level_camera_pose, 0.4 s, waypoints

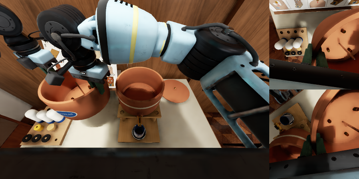R -138 274 219, 1 100 0, -96 1 28, 11. L -348 274 290, 1 100 -1, 96 -1 -29, 12. Base. Head 0 51. Camera 556, 0 78 63, 100 0 0
R466568305501600500404501528011 L413568323501600499596499471012 B500500500 E500500

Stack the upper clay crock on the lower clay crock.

R475542312501600501404500529000 L421542327501600501596500472000
